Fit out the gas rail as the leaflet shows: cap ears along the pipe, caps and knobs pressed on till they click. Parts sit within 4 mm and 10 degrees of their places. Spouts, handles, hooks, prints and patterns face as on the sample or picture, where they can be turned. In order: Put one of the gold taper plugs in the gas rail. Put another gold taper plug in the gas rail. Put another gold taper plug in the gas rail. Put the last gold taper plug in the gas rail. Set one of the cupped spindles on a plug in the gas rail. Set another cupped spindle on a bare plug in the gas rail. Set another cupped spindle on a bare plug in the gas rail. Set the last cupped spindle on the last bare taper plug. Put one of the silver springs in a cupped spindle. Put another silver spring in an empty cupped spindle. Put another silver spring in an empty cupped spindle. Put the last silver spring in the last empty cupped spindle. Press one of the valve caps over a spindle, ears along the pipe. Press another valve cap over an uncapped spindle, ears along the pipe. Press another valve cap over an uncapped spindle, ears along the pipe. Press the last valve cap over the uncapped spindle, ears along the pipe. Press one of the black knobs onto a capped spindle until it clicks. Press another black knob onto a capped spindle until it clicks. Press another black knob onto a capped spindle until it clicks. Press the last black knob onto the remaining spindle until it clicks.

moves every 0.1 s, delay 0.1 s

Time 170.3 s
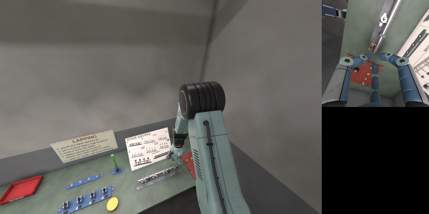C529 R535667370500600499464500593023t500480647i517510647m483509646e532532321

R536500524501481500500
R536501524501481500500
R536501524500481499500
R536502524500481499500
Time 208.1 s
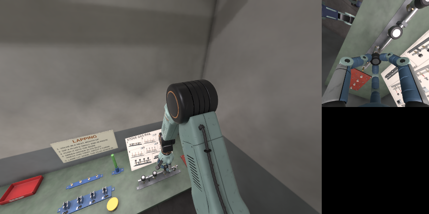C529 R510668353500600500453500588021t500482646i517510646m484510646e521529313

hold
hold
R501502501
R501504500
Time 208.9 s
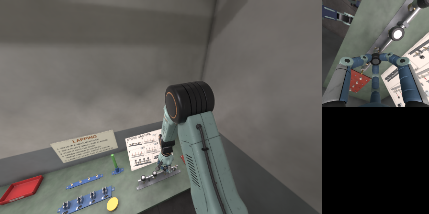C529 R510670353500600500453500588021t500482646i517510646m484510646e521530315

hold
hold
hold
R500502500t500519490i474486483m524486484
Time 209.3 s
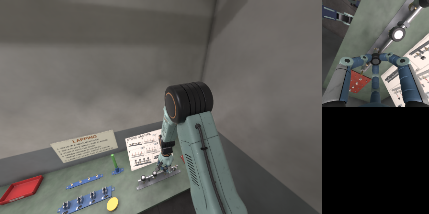C529 R510671353500600500453500588021t500482646i517510646m484510646e521530315

R500505500i473485482m525486483
R500508500t500520489
R500509500
R500512500
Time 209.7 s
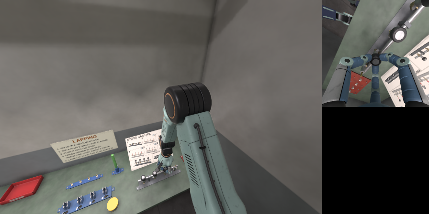C529 R510672354500600500453500588021t500482645i517510645m484509645e520532317

R500514500
R500515500i475485484m525486485
R500516500
R500516500
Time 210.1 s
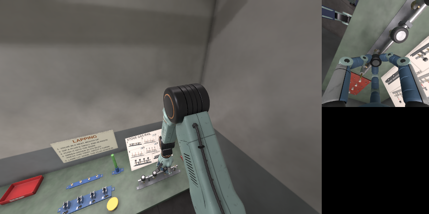C528 R510674354500600501453499588020t500483644i516510644m484508644e520532318

R500517500
hold
R500516500
R500510500
R500504500
R500504500
hold
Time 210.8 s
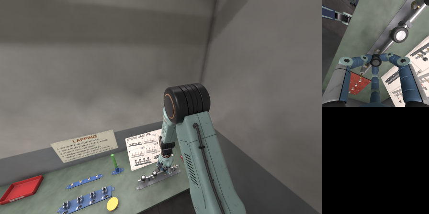C529 R510673354500600500453500588020t500483645i517509645m484508644e520532317

hold
R500501499t500515493i480489489m519490489
R500497499t500505498i493496497m507496497
R500490500t500499500i501500500m499500500
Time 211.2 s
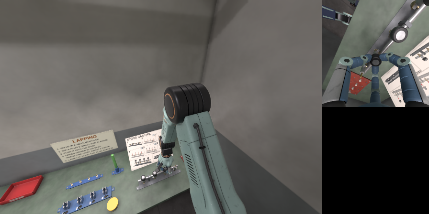C529 R510672353500600500453500588022t500481645i518509645m484509645e520532316

R503484500t500497500i502502500m498501500
R518484503t500497499i502502499m498501499
R536489505i502502500m497502500
R546495508t500496501i503502501m496503501
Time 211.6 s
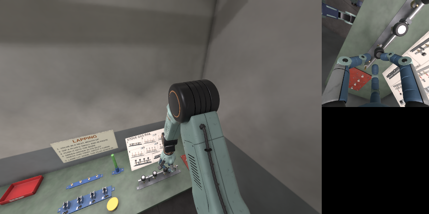C529 R520666355499600500453500588028t500478645i520511645m481510645e525528313

R550498509t500496501i503502501m496503501
R550499508m497502501
R549500508t500498501i502501501m498502501
R550501508
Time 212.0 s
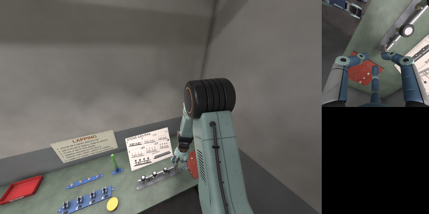C529 R542666359499600500453500588036t500474646i523513646m478513646e536528315

R551502508t500499501m499501501
R550502508
R549503508
R550504509
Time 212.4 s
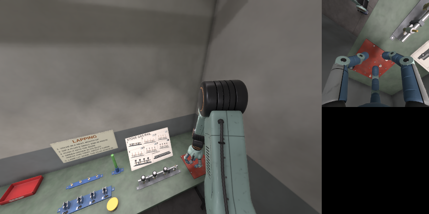C529 R564667363499600500453500588037t500473647i523513647m477514647e547530319

R549505508
R549508508
R549511508
R545517507
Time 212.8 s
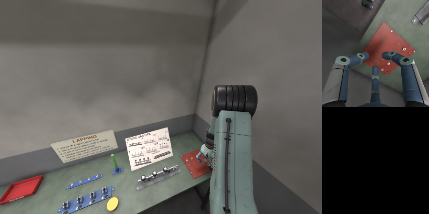C529 R585671367499600500453500588038t500473647i523513647m477514647e559536324

R540522507
R529526505
R517527503
R507521501
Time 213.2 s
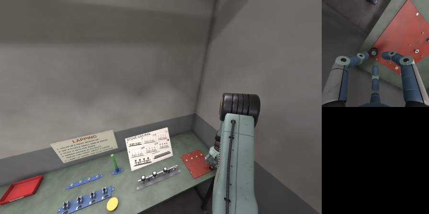C529 R596682369499600500453500588038t500473647i523513647m477514647e569545330

R502513500
R500506500
R500502500
hold
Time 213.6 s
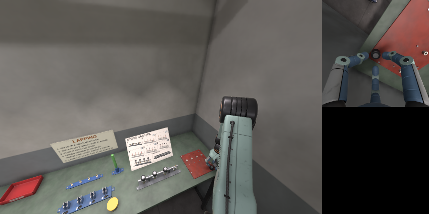C529 R597684369500600500453500588038t500473647i523513647m477514647e570548332

R500500500
R500501501
R500508501
R500514501
R500516500
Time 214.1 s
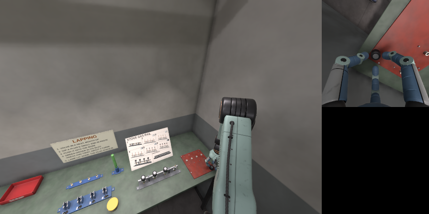C529 R597688369500600500453500588038t500473647i523513647m477514647e571550333

R499513500
R499508500
hold
hold
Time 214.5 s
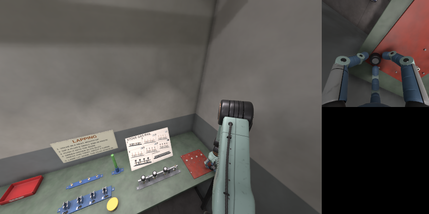C529 R597691369500600500453500588038t500473647i523513647m477514647e571553335

hold
Rt500506500i496498500m504497500
hold
Rt500506500i496497500m505497500
Rt500506500i495497500m505497500
Rt500506500m505497500
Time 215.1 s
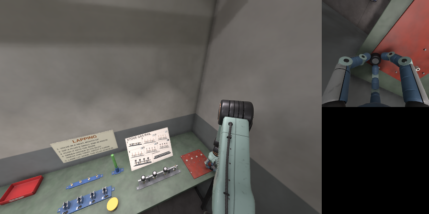C529 R597691369500600500453500588026t500480647i519511647m482511647e571553335

Rt500501500i499500500m501499500
Rt500507496i490494495m510494495
Rt500515492i481489489m519489489
Rt500520489i475486484m525486484
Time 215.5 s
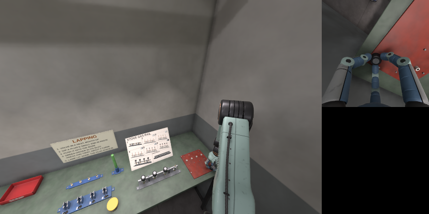C529 R597691369500600500453500588023t500482647i518510647m483510647e571553335

Ri476486485m524487485
R500495500m523487485
R500486500
R496473499
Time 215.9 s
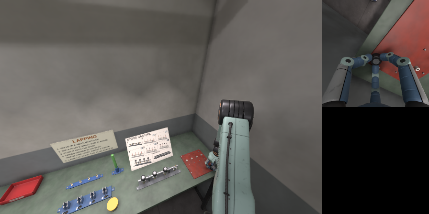C529 R597688369500600500453500588021t500483646i518510646m484509646e571551334

R489461498
R478458497
R466465496500501500500
R456473496
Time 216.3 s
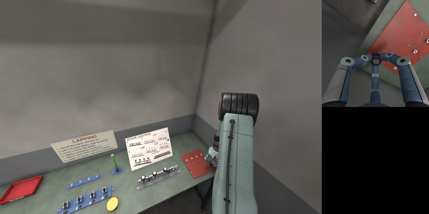C529 R587672368500600501454500589021t500483646i518510646m484509646e561538325

R451482495
R448489494
R447493494
R446495494
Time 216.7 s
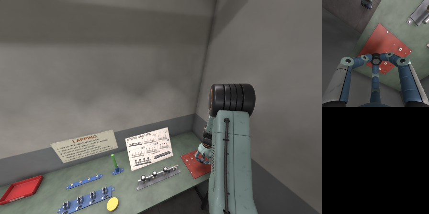C529 R568666365501600501454500589021t500483646i518510646m484509646e548531320

R447498494
R447500494
R447500494
R451501495
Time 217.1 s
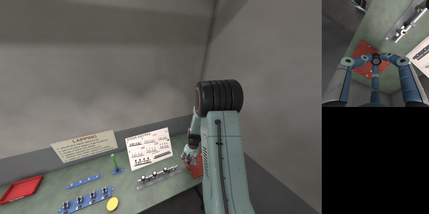C529 R541665362501600501454500589021t500483646i518510646m484509646e536529316

R459502496
R470504497
R481505498
R491505499
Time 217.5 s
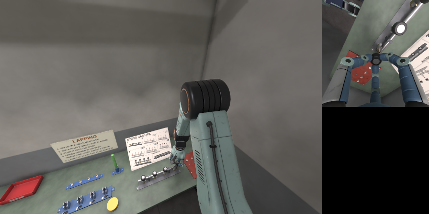C529 R528667361501600500454500589021t500483646i518510646m484509646e530529316

hold
hold
hold
R501502499
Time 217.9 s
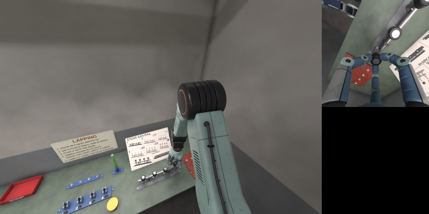C529 R527668360500600500454500589021t500483646i518510646m484509646e529530317

R502504499
R501505500t500517491i476486485m523488486
R500505500
R500504500500499500500
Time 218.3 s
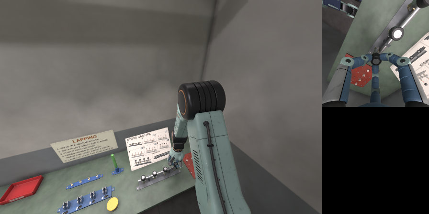C529 R527669360500600500454500589021t500483646i518510646m484509646e529531318

R500503500
R500502500
hold
hold
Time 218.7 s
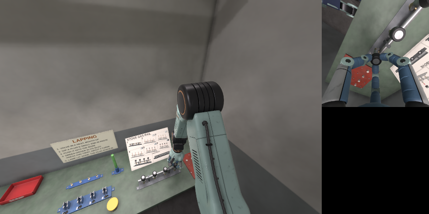C529 R527670360500600500453500588021t500483646i518510646m484510646e529531319

R500503500t500519490i474485483m525487484
R501505500t500520489i473485482m526486483
R501508500m526486482
R500510500
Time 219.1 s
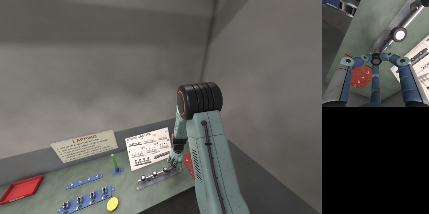C529 R527672360500600500453500588021t500483646i518510646m485510645e529532320

R500512500
R500514500
R500514500t500520489i473485483m524485484
R500516500
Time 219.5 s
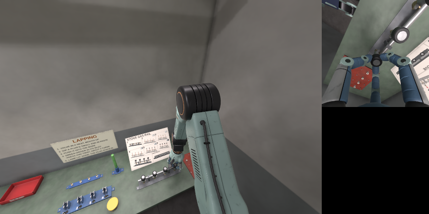C528 R527673361500600501453499588020t500484645i518510645m485509644e529533322

R500517501
hold
R500517500
R500516500
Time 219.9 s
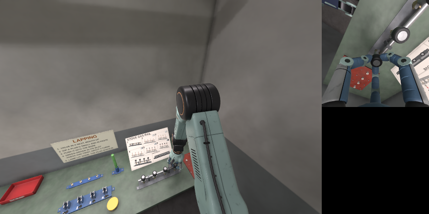C528 R527674361500600501453499588019t500484644i518510644m485509644e529533322

R500510500
R500504500
R500504500
hold
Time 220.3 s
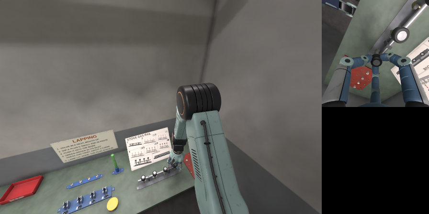C529 R527673360500600500453500588020t500484645i518510645m485509644e529533321

R500504500
hold
Rt500515493i479488489m519489489
R500502500t500505498i493496497m507496497
R500498500t500499500i501501500m499500500
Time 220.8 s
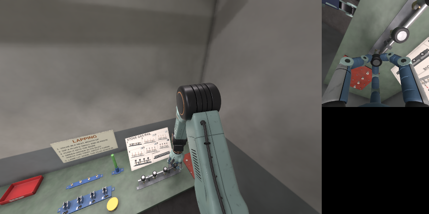C529 R527673360500600500453500588022t500483645i518510645m484509645e529533321

R500489500t500497500i502502500m498501500
R500479500t500496500i503502500m496502500
R500466494t500481500i515509500m484509500
R500457488t500480501i515508501m483510501
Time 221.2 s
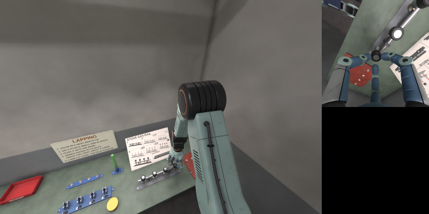C529 R527661358500600500453500588043t500471646i527516646m475514645e530527313

R501462480m486508501
R502472474m493504501
R501482478
R501489484
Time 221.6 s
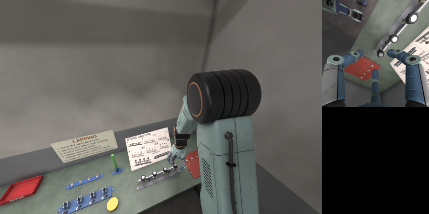C529 R528651350500600501453499588063t500460646i535520646m466520646e532519297

R500495492t500499500
hold
hold
hold
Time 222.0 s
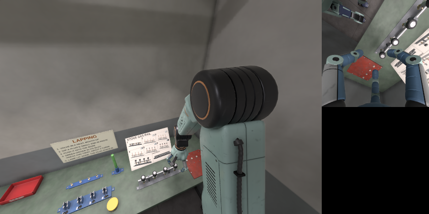C529 R528649348500600500453500588064t500460646i535520646m465520646e532518295

hold
hold
hold
hold
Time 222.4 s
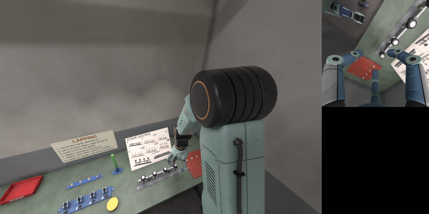C529 R528649348500600500453500588064t500459646i535520646m465520646e532518295

hold
hold
hold
hold
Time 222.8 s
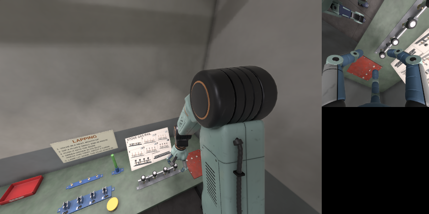C529 R528649348500600500453500588064t500459646i535520646m465520646e532518295

done
